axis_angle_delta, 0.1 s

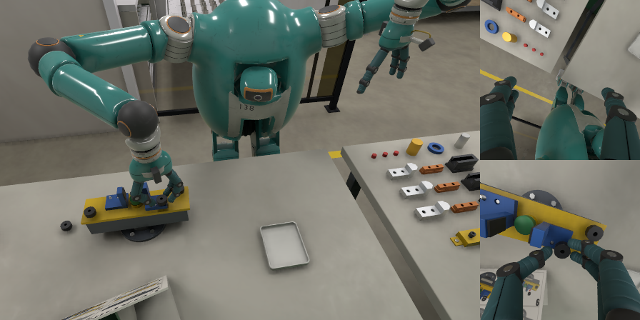R 438 -319 966, 0 0 -100, -34 94 0, 25, tips 0 -20 144, 12 20 145, -12 23 146. L 300 270 1152, 1 0 -100, 42 -91 1, 126, tips 0 75 145, 12 -74 147, -12 -74 147. Base. Camera 918 -227 1548, -70 15 -70, 19 98 2

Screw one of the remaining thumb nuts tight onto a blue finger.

right position: 0.1 0.0 0.0; rotation: 0.00 0.00 1.00 25.5; gripper: 2.6; thumb: 0.0 -0.1 0.0; index: 0.0 0.2 0.0; middle: 0.0 0.0 0.0
left position: 0.0 0.0 0.0
base: 0.0 0.0 0.0
